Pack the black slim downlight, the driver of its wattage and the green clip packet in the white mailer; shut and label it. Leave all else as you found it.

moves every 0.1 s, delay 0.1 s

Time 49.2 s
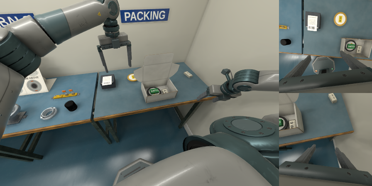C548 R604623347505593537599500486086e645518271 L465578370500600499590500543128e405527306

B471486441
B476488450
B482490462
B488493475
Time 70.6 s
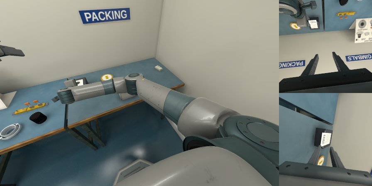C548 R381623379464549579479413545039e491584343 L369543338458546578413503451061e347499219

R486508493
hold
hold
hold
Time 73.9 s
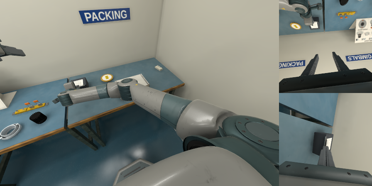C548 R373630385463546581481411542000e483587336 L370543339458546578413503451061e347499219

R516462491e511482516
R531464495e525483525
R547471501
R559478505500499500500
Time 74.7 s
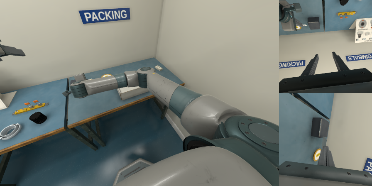C548 R400613385462546580480411542000e505581353 L370543339458546578413503451061e347499219

R572495508500500499500
R572497508
R573498508
R573499508500500500500e572498509
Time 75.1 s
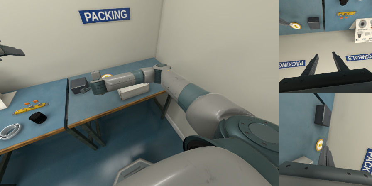C548 R423611388462547580480412542000e527580360 L370543339458546578413503451061e347499219

R573499508500499500500e573496505
R572499508e574493502
R572499507
R572499507
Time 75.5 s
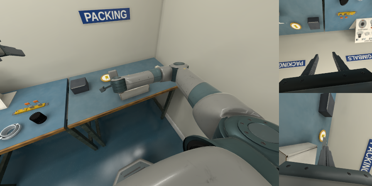C548 R446611391461547579479411542000e551579362 L370543339458546578413503451061e347499219

R571499507500500500500
R568499507
R564499506e569487483
R552499505500499500500
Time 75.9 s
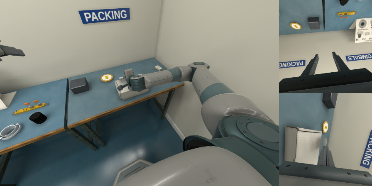C548 R469611393461547579479411542000e575577359 L369543339458546578413503451061e347499219

R538499503
R522499502
hold
hold
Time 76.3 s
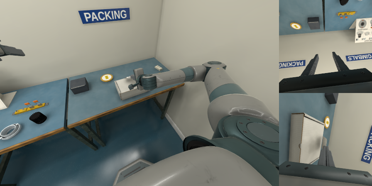C547 R481611394460546579479411541000e591573354 L369543339458546578413503451061e346499219

hold
hold
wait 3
R499499498
hold
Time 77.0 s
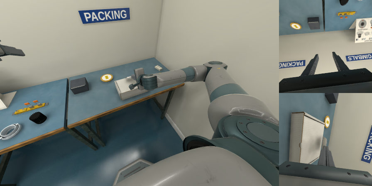C548 R481611395460547579479412542000e592573354 L369543339458546578413503451061e347499219

hold
hold
hold
R500506498500502500500
R500514496500504500500
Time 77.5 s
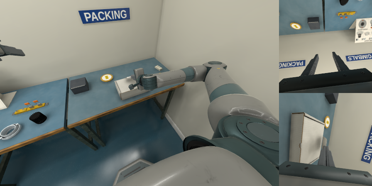C548 R481611394460547579479412542000e592573354 L369543339458546578413503451061e347499219

R501521492
R502523490500503500500
R504524489
R504524489
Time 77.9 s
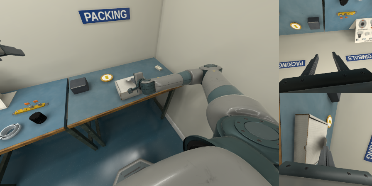C548 R481617392463547580480412543000e590577354 L369543339458546578413503451061e347499219

R505522491
R504520492
R503513495
R501507497500500500514
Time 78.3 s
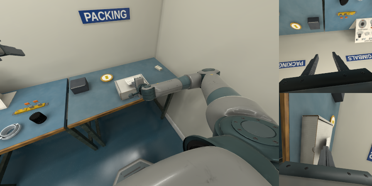C548 R483625390463547580481412543000e590583353 L369543339458546578413503451061e347499219

hold
R501499497
R504497492
R507495485e503498499
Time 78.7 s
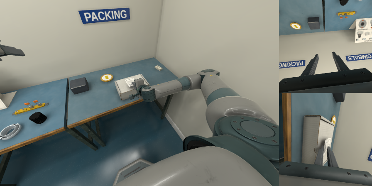C548 R483626389463547580481412543015e590584352 L369543339458546578413503451061e347499219

R509494480e504498499
R510494479e504497499
R507496485e502500499
R504498491
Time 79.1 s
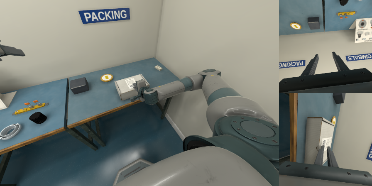C547 R486625383463547580481412543015e591583352 L369543339458546578413503451061e347499219

hold
hold
hold
R497499505
R494499512
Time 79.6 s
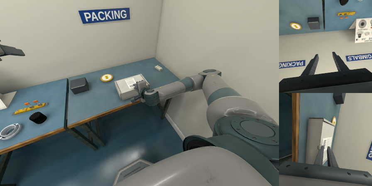C548 R486624382463547580481412543015e592583351 L369543339458546578413503451061e347499219

R490500521
R489502525
R490506522
R493510515
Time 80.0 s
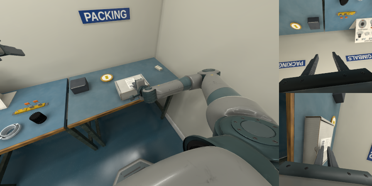C548 R483625388464547580481412543015e590583352 L369543339458546578413503451061e347499219

R497509508
hold
R499499503
R497496507
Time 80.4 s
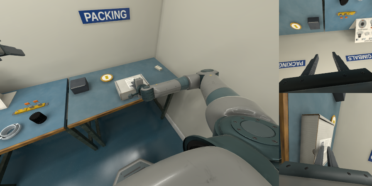C547 R482627392463546581481411542014e589584353 L369543339458545578413503451061e346499220

R493494517
R489494526e490491507
R489498524
R492503518
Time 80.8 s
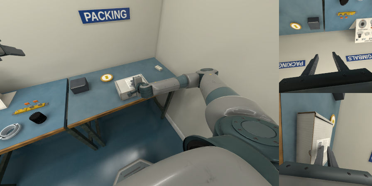C548 R480626396464547580481412543015e588582353 L369543339458546578413503451061e347499219

R496505509
R498503504
R499499504
R497496507
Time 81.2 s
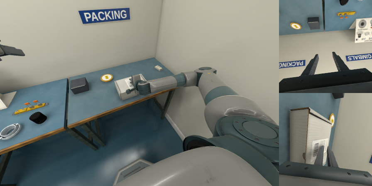C547 R477627401463547580481412543014e586582355 L369542339458545578413503451061e347499220

R493494518
R489494525
R489498524
R492503517
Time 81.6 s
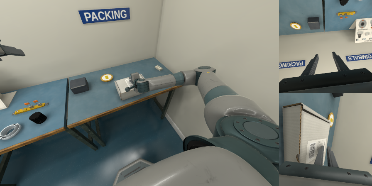C548 R475626406463547580481412543015e584581355 L369543339458546578413503451061e347499219

R496505509
R499502504
R500496502
R501487500
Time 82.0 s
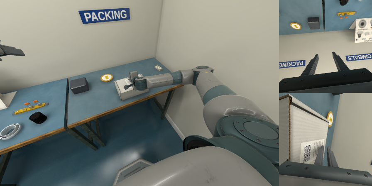C547 R473626410463547580481412543014e582581357 L369542339458545578413503451061e346499220

R505477489e505486502
R511469474
R517466462
R520465456
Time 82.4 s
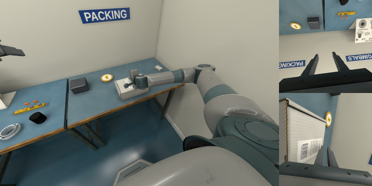C548 R475621407463547580481412543015e584578356 L370543339458546578413503451061e347499219

R521466456
R520469458500500499540
R516474465500500499540
R512480473500500500538
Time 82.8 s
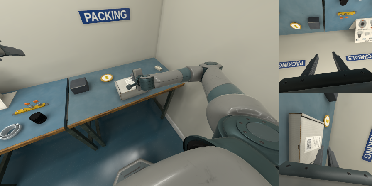C547 R481610393463547580481412543032e589574355 L369543339458546578413503451061e346499219

R507487483
hold
hold
hold
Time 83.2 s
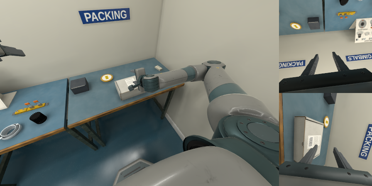C547 R484605387463547580481412543070e590573355 L369543339458546578413503451061e346499219

hold
hold
hold
hold
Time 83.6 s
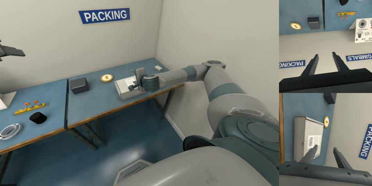C548 R484605387463547580481412543070e590572355 L369543339458546578413503451061e347499219

hold
hold
hold
hold
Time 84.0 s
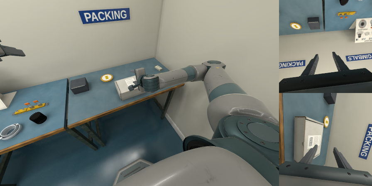C548 R484605387463547580481412543070e590572355 L369543339458546578413503451061e346499219

done
